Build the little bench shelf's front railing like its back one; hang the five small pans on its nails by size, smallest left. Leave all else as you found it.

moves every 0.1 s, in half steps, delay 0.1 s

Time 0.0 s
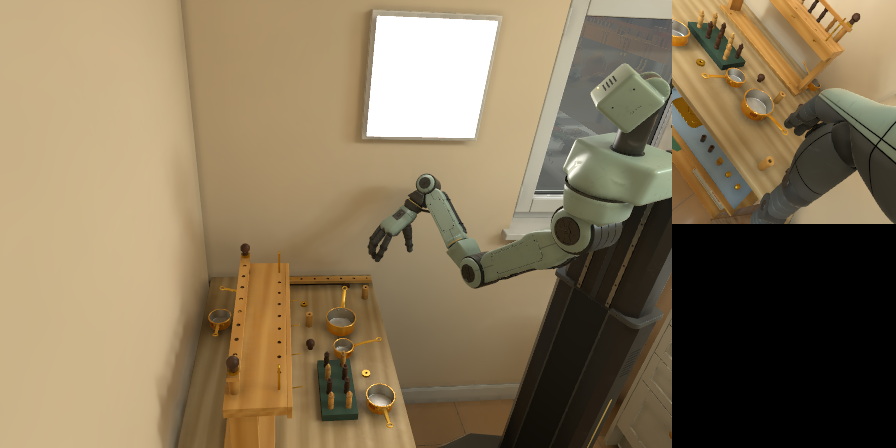C531 R561733607500600500411500455115t519487648i527625649m505626650r484626645e620711556

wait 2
Ri501500500m501500500r500488501
Ri502500500m502500500r500451492
Ri503500500m502500500r502430465
Rm502500500r503442438
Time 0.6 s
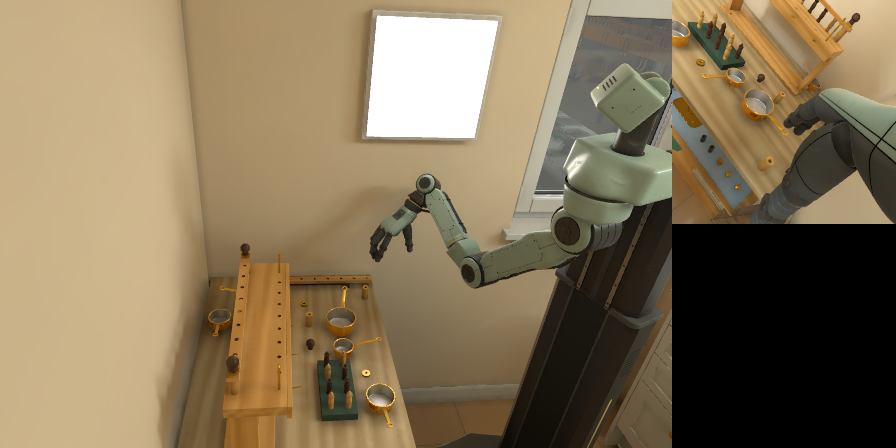C531 R561733607500600500411500455115t519487648i528625649m506626650r484605646e620711556

Rr503474446
hold
Rr500500492
Ri500499500
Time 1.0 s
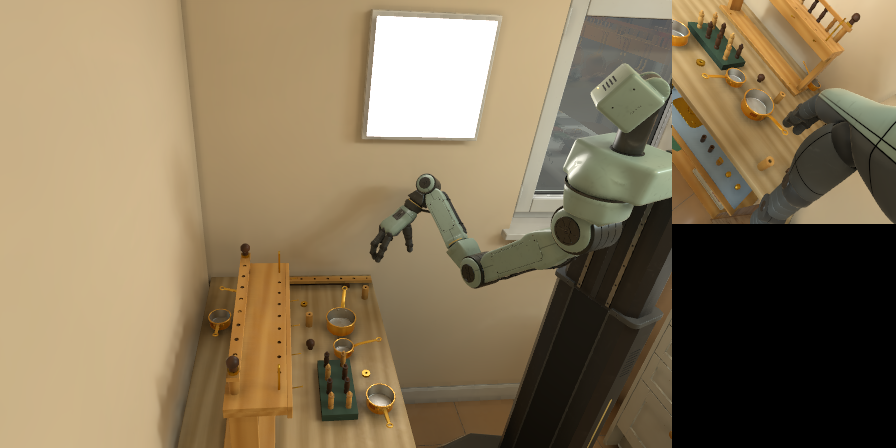C531 R561733607500600500411500455115t519487647i530625649m508626650r486548581e620711556

R494502497t500504501i500494501m500496500
R483504492502502500500t500507501i500491501m500493500
R472508487t500509501i500489500m500490500
R466510484502502500500t500510500i500490500m500490500
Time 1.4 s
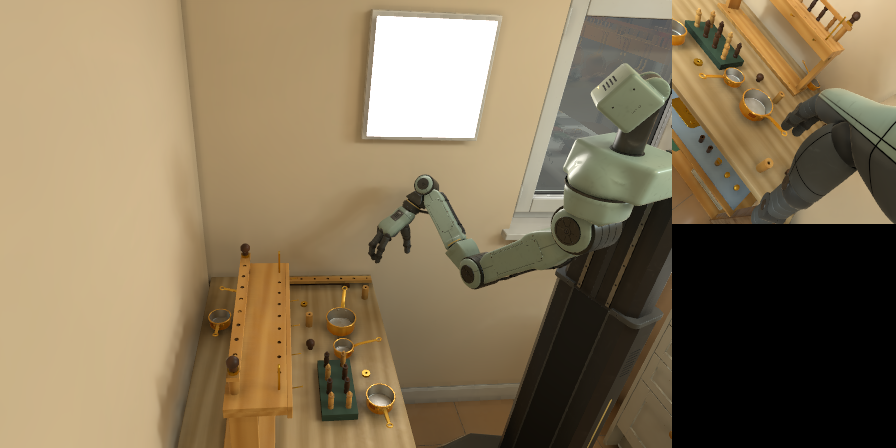C531 R558734606500600501410500455107t520493649i530617650m508620650r486548580e619711555

R461512483502504500500t500510500i500490500m500489500
R453514482t500511500i500490500m500489500
R447516479500502500500t500511500i500489500m500489500
R438516474500504498500t500511500i500490500m500490500
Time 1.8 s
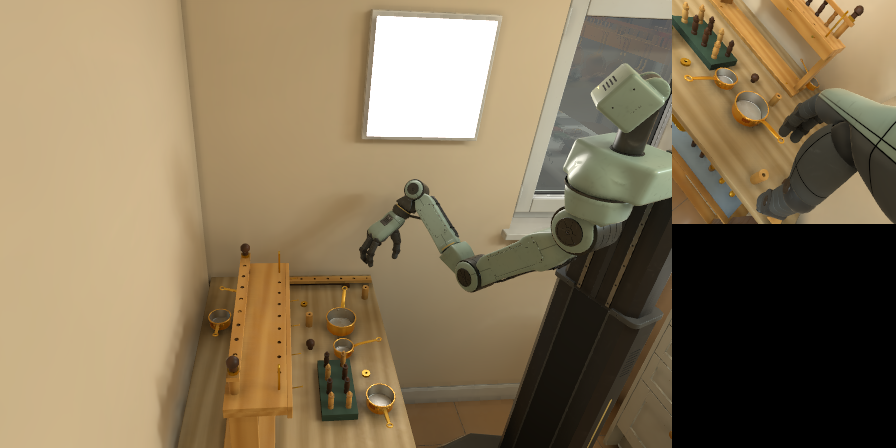C531 R549737603501600501410501457079t520506649i530603650m508606650r486548580e616712552

R434518472499504496500t500511500i500490500m500490500
R434518472497504494500t500510500i500489500m500489500
R436520472496504497500t500510500i500489500m500489500
R436520472496504499500t500509500i500495500m500489500
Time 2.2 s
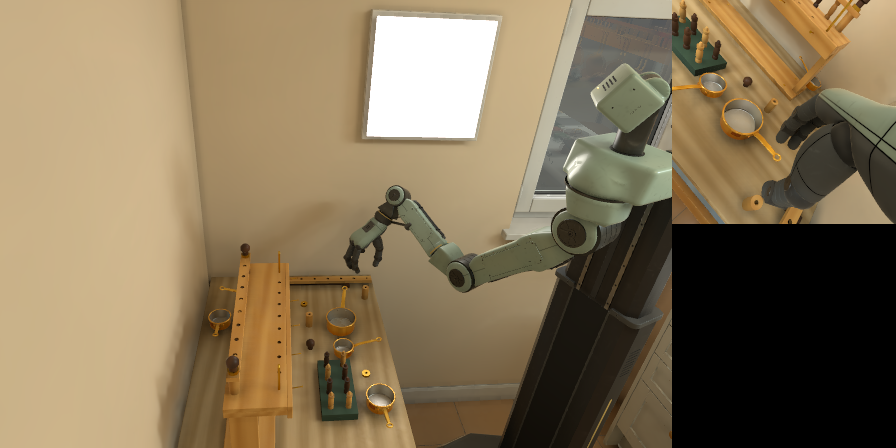C531 R534741596505600499408504460052t520519649i530589650m508592650r486548580e608710550

R438522470498504498500t500508500i500496500m500495500
R437522468498504500500t500503500m500497500
R439522466t500499500i500499500
R441524465500502502500t500504499i500497499m500496499r500500498
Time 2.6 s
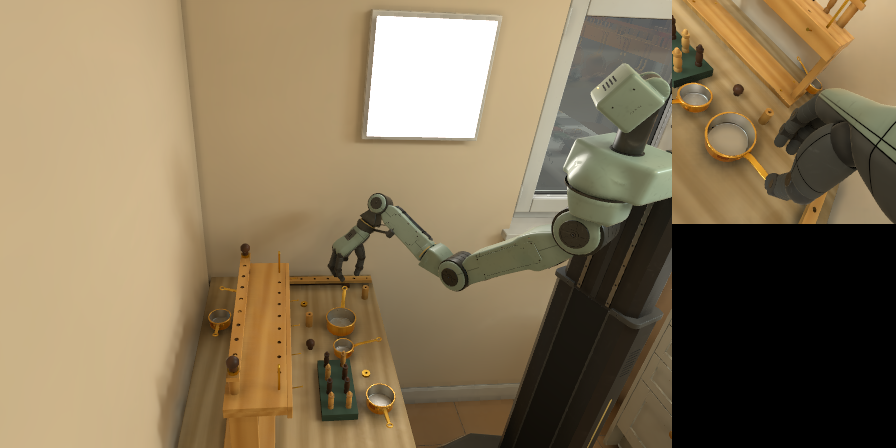C531 R520746590506600496407504462038t520527649i530584650m508585650r486548580e601707547

R441526465501502504500t500502500i501500500m500499500r500500499
R443526463501502506500t500504500i500499500m500499500
R444526461503502506500t500499500i500501500m500501500r500500501
R446526459t500499500
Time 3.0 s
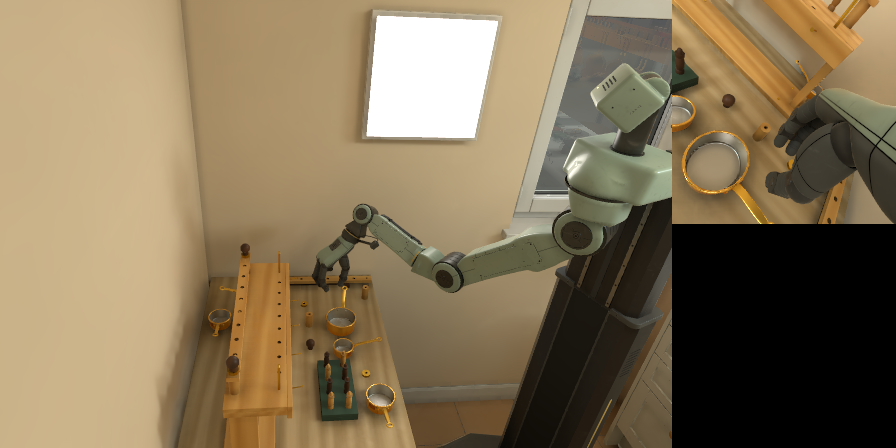C531 R507752582504600497407503464034t520530649i531583650m508583650r487548579e595706544

R448526458502502504500
R452526458503502506500
R459526463503500506500
R468526468502500504500
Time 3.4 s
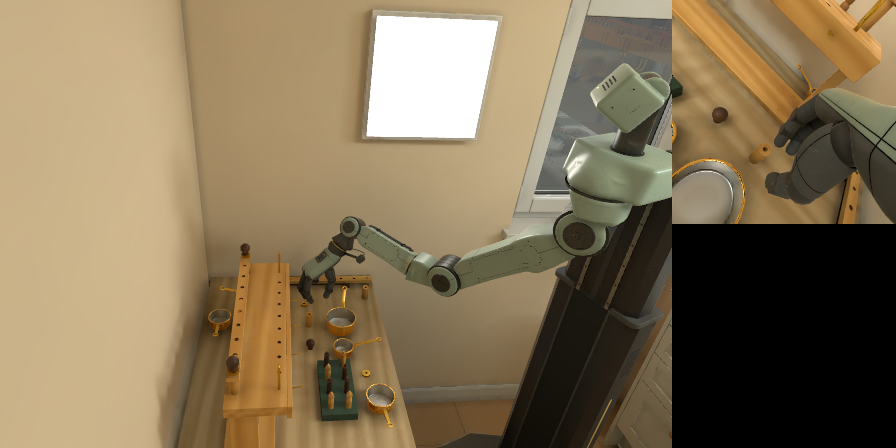C531 R496758573502600498406501465036t520528649i531583650m508583649r486548580e591705539

R475524475502500504500
R484524482
R491522489
R498520496
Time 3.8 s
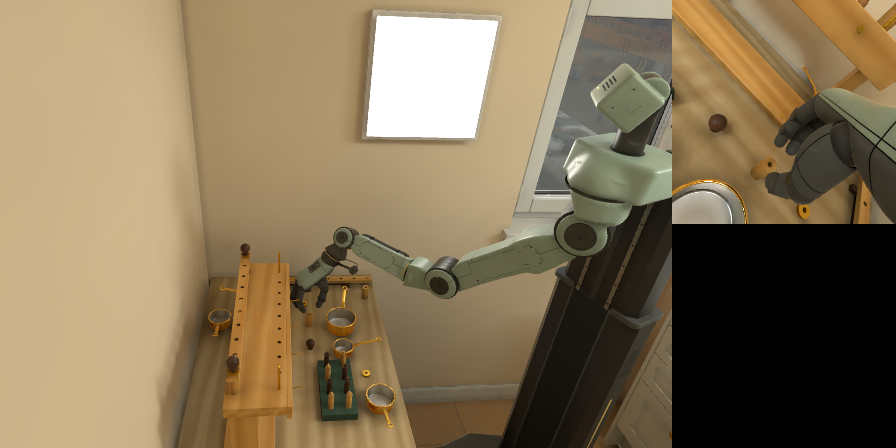C531 R490764568500600500406500465036t520528649i531583650m508583649r486548580e589705536

R500514500
hold
R500502500
hold
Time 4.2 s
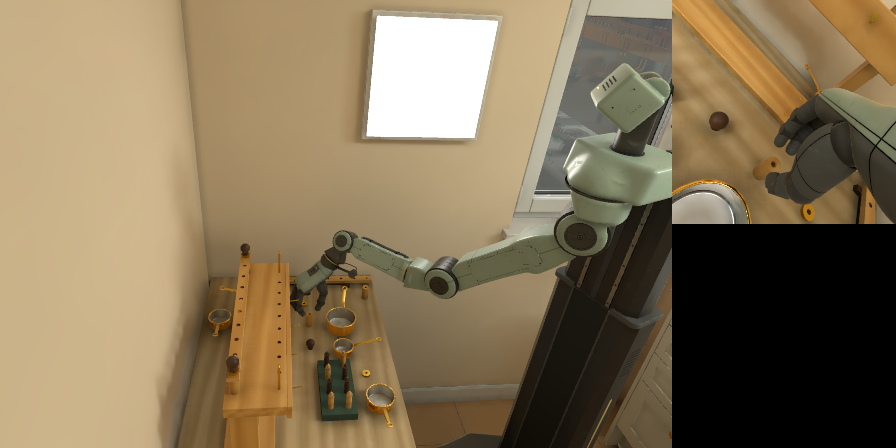C531 R490766568500600500407500465036t520528649i531583650m508583649r486548580e588705536

R502500500
R502510500
R502526500i500501500
R502536502t500504500i500497500m500497500
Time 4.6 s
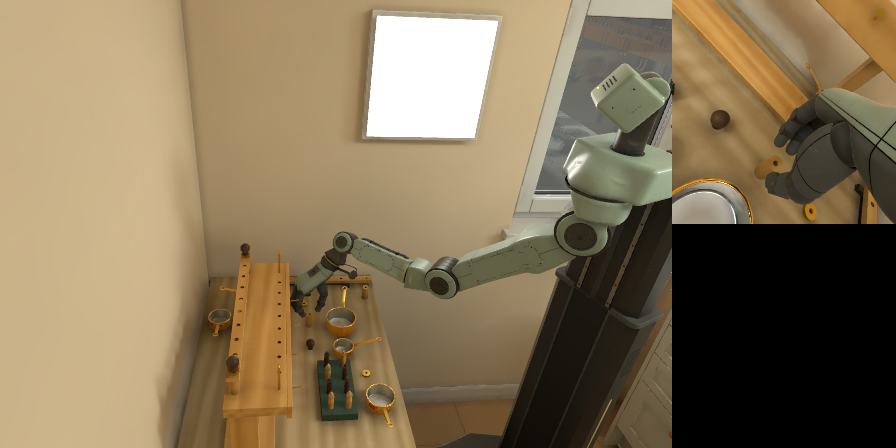C531 R490768567500600500407500465036t520528649i531583650m508583649r486548580e588705536

R500536502t500505500i500493500m500496500
R500524500i500494500m500496500
Rt500504500i500496500m500496500
R502502500t500504500i500496500m500496500
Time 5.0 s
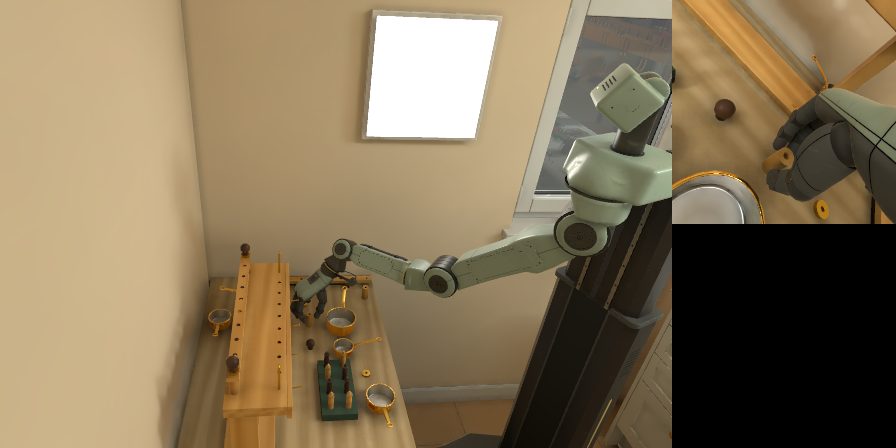C531 R490774568500600500406500465027t520533649i531578650m508580649r486548580e588704536

Rm500496500
R500500500t499500500i500499500m501500500
Rt500508498i500497499m500496499r500500498
Rt500501500i500499500m500499500r500500499
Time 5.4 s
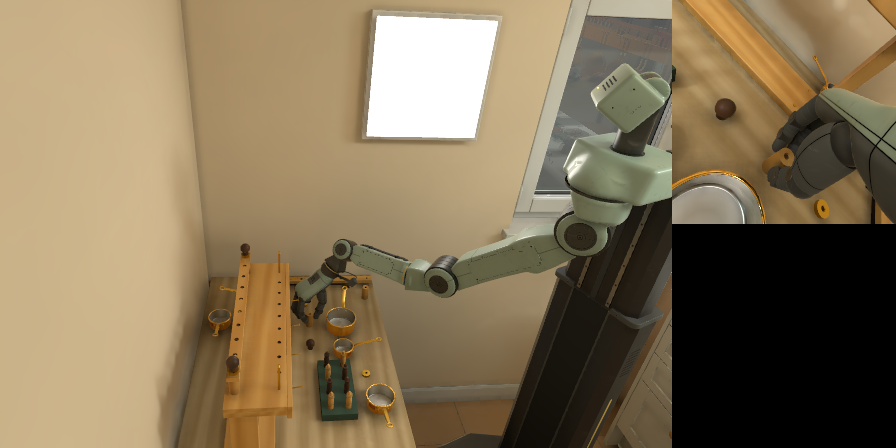C531 R491774568500600500406500465020t520536649i531574650m508576650r486548580e588704536

Rt500503500i500499500
Rt501508498i499495499m500497499r500501498
Rt502515495i499493497m500494497r500500496
Rt501510497i499495498m500495498
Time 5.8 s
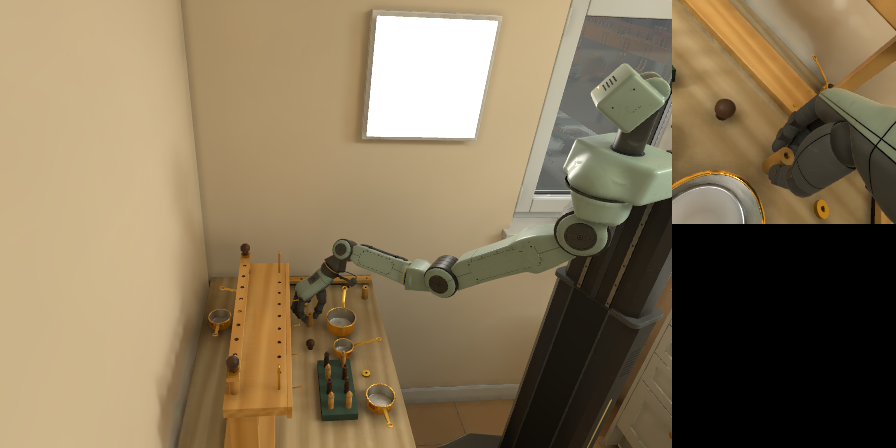C531 R491774568500600500406500465015t520540648i531573650m508574649r486549578e588704536

R500488500t500504499i499496499m500497499r500500497
R502468498r500500497
R504448498500498500500t500505499r500501497
R509430493498496500500r500501497
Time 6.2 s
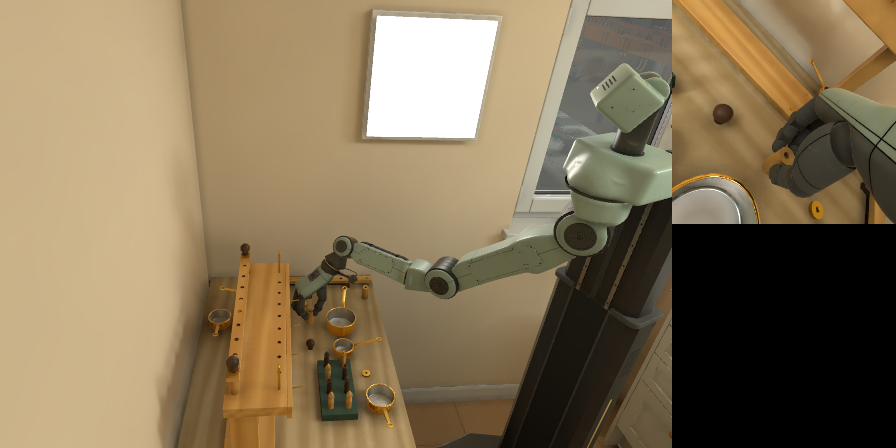C531 R491770567500600500407500464015t519539648i530573650m508574649r486549573e588705536

R520416483494492501500r500501497
R534408469488486502500
R540406454486480500500m500498500r500501497
R541408442486476498500t501505499i500497499
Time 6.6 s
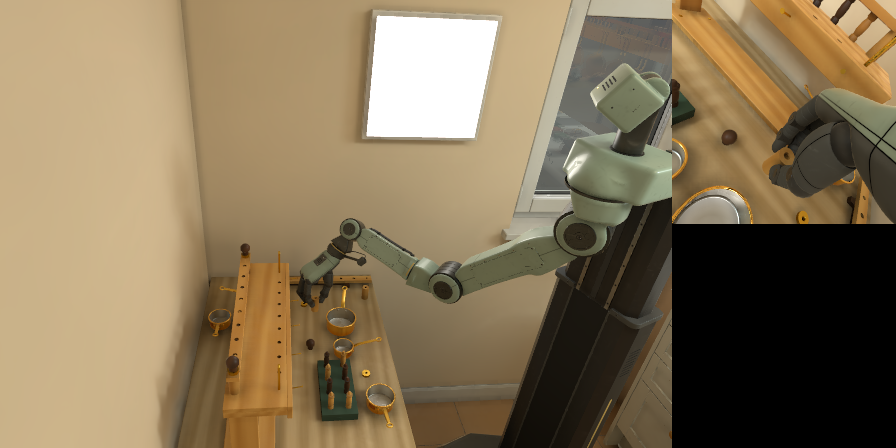C531 R496751562498600495410496457015t519539648i530573650m508574649r486550570e592708535

R531412429487476494500t501504499m500499500r500501499
R516416421491480491500t501503499i500498499r500500501
R497420414497484490500t501502500i500499500r500500502
R482424408501486490500r500499503
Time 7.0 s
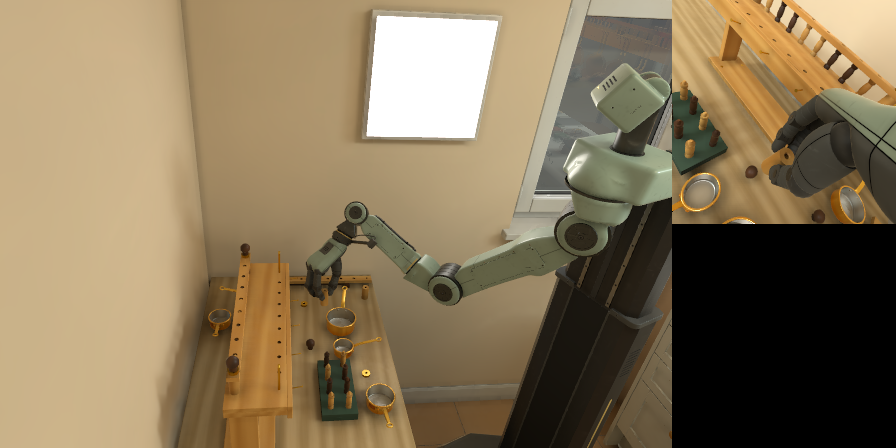C531 R502732546503599488417496444015t519539648i531573649m508574650r486551569e591709533

R471430403503488492500r500499503
R465436402503492494500m500500499
R463440400504494498500t500501500r500500502
R461444400504494499500m500501500r500500503
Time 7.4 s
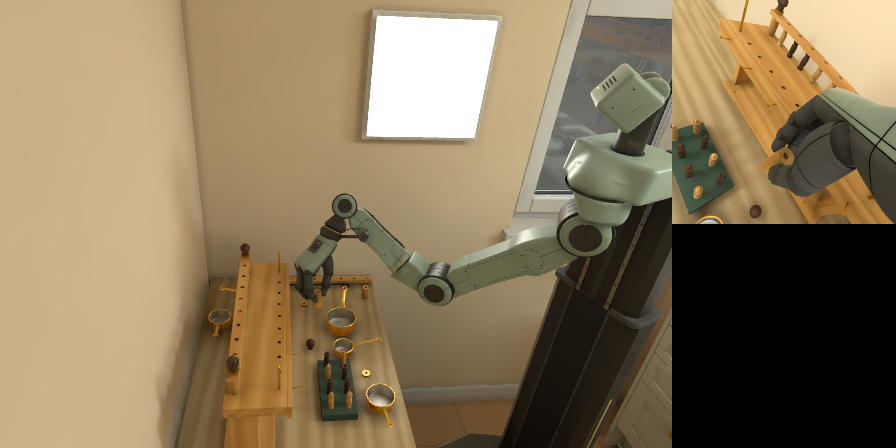C531 R496717525509599492422502438016t520539649i531573650m508574649r486550572e581703525

R463448398504492499500i499499500
R465450398504494501500t500500499r500499503
R466454395502494504500
R468454395502494504500r500499502
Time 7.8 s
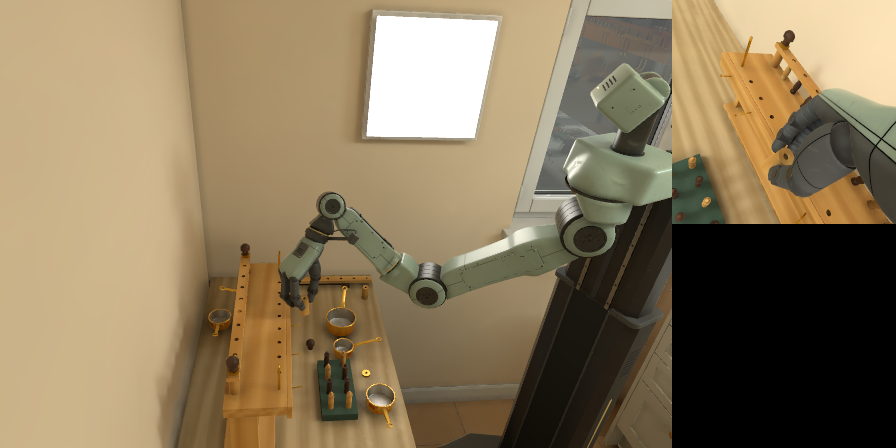C531 R487705503509599496425504434017t519538649i530573650m508575649r486549576e571697515

R472456393502492504500t500503499m500499500
R476458392503492506500t500504500r500500499
R482458389503492506500i500498500m500498500r500501497
R484458389501492506500t501505499i500497499
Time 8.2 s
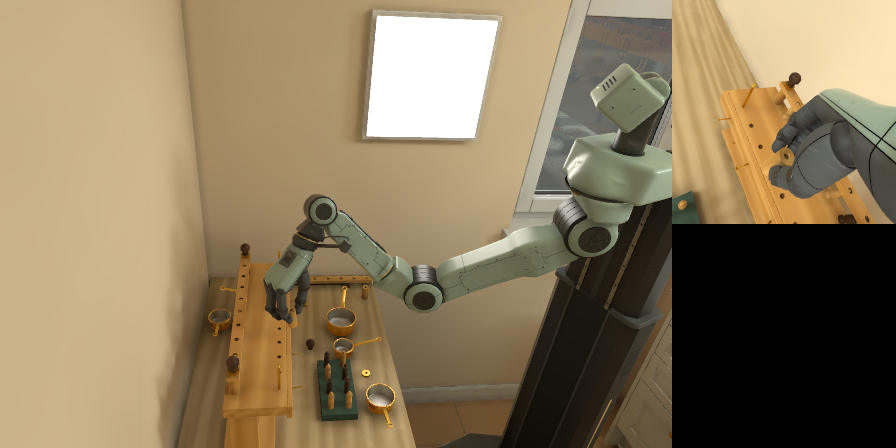C531 R481696479507600499429504430017t519538648i530573650m508575650r486549576e564690502

R488462391501490506500r500501497
R492464390501490508500m500497499r500501497
R497472400499490506500t500503499r500500499
R499482413499492506500
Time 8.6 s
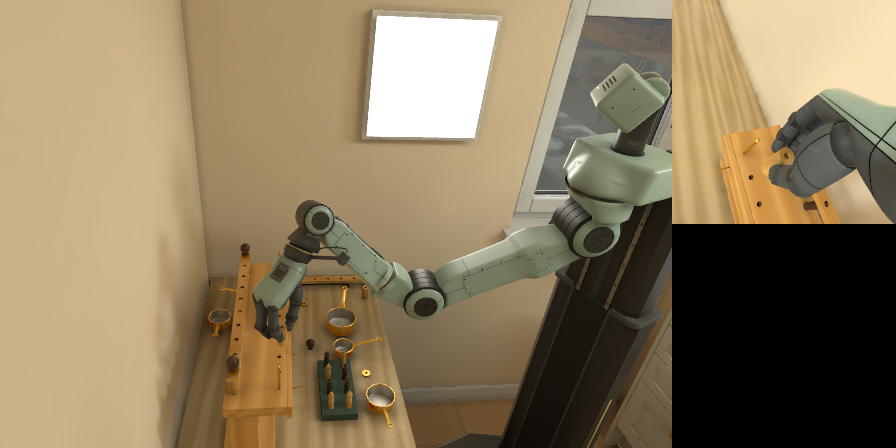C531 R478688458503600500433502425015t520539648i531573650m508574650r486550572e561684488

R501500443501494504500t500502500m500498500r500500501
R501520476i500499500m500499500r500500502
R500522498
R501512504t501502500r500499503
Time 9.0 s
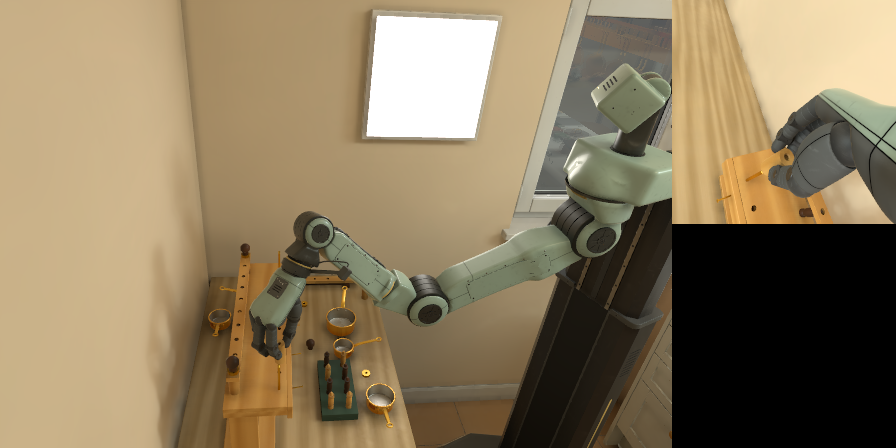C531 R478689444500600501437501422016t519538649i531573650m508574650r486550574e561683481

R500502502
Rr500499502
hold
R500506500498500502500r500500501
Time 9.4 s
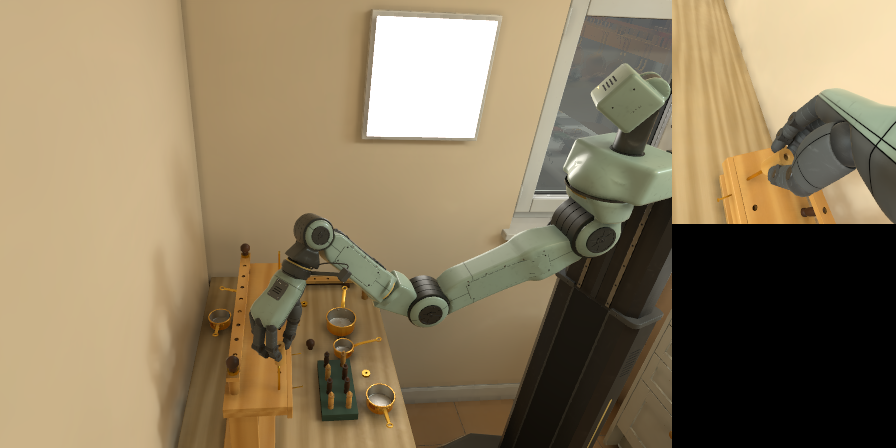C531 R478690444500600501437501422016t520538649i531573650m508574650r487549576e561684481

R498516500t500501500r500500501
R498526500500500502500
R498534500r500500501
R500544500t500502499
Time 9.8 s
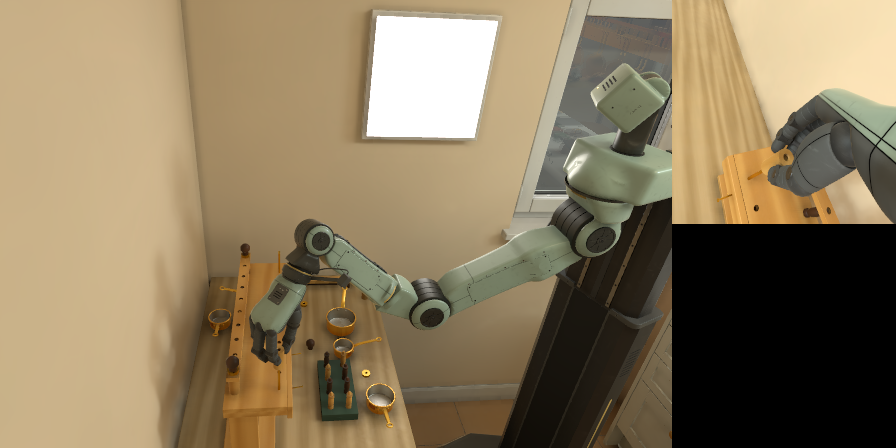C531 R478693445499600500437499422017t520537649i531573650m508574650r487548577e563686482

R500552500
R500554500
R500554500
R500546500
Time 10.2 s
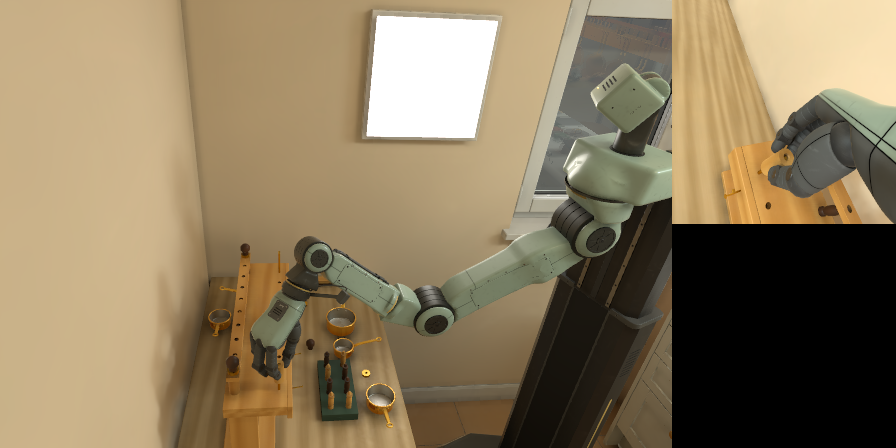C531 R478704445499600500437500422017t520537649i531573650m508574650r486549578e566692482

R502534500
R500518500
R500508500
hold
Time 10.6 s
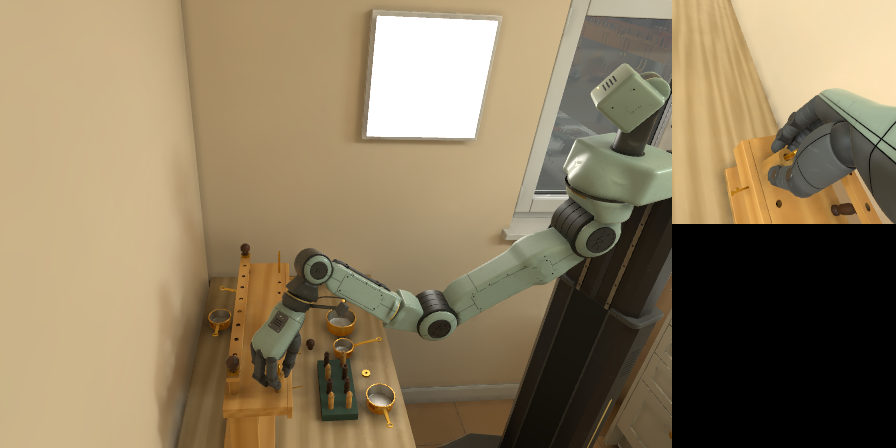C531 R478712445499600500437499422017t520537649i531572650m508574650r486549578e569695483

hold
Rt500501500
R500498500i500499500m500499500
Rt500499500i500501500m500501500
hold
Rt500499500i500502500m500502500
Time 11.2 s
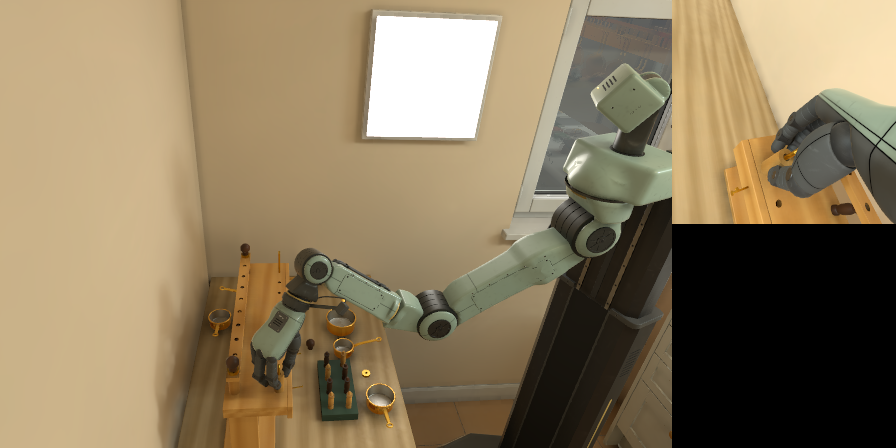C531 R478712445499600500437499422018t520536649i531573650m508574650r486549578e569695483

Rt500499500
Rt500496500i500504500m500504500
Rt500493500i500508500m500507500r500500501
Rt500493500i500509500m500507500
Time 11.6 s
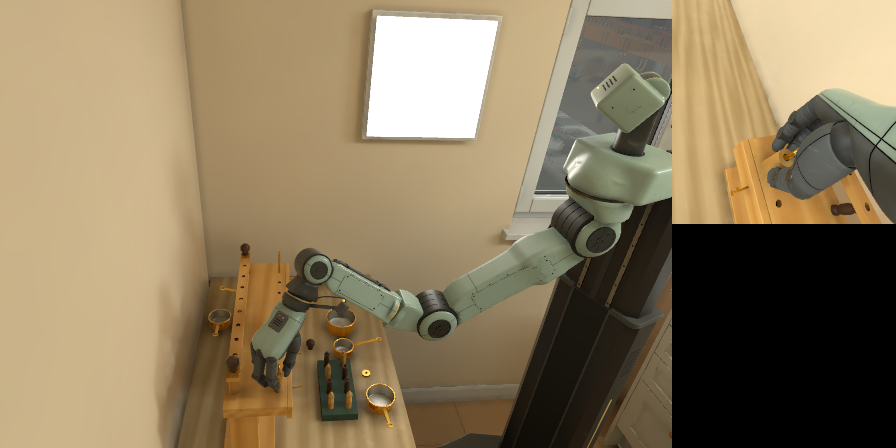C531 R478712445499600500437499422024t519534649i531576650m508577650r486549578e569695483

Rt500496500i500506500m500505500r500500501
Rr500500501
R500498500
R500482500
R502464500
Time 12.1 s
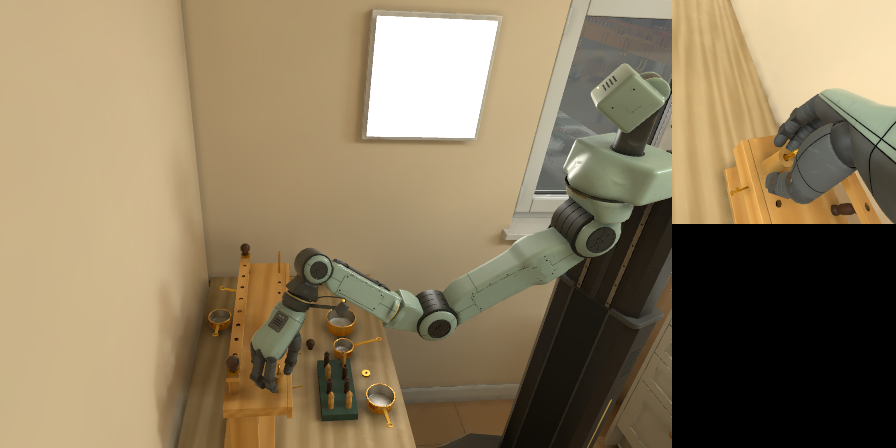C531 R478711445499600500437499422036t519529649i531584650m508584650r486548579e568695483

R502448500
R501438504500502500500
R499428524502508498500
R500426550501514496500
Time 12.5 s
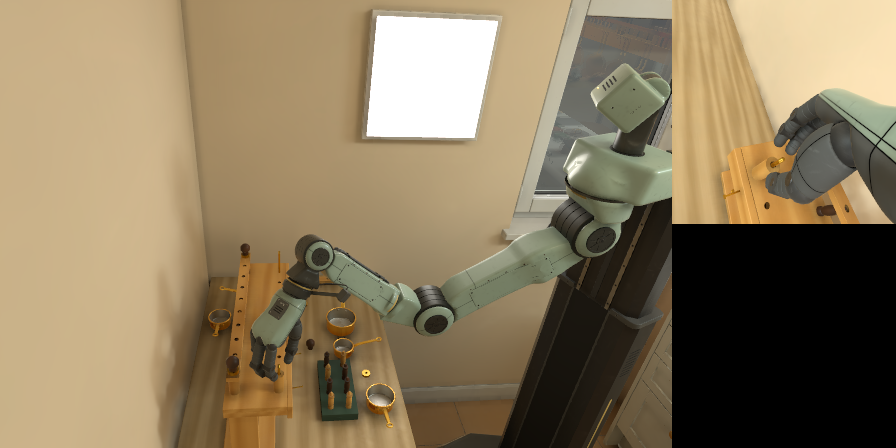C531 R478701445498600500436499423036t519528649i531584650m508584650r486549579e565691482

R500442581501524494500
R503466604503532494500
R507490614503538494500
R510506612503540492500
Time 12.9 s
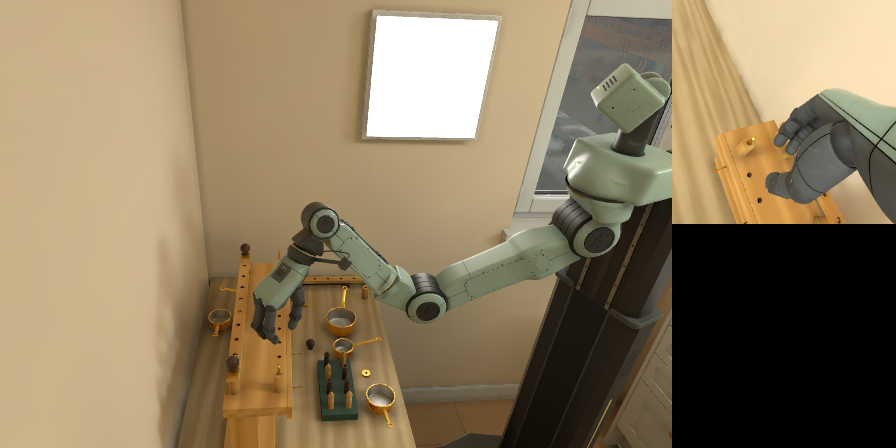C531 R478688462502600502424503435036t519528649i531584650m508584650r486549579e562686489

R516520611503540492500
R518528609501542494500
R524538608501544496500
R530542605501544496500
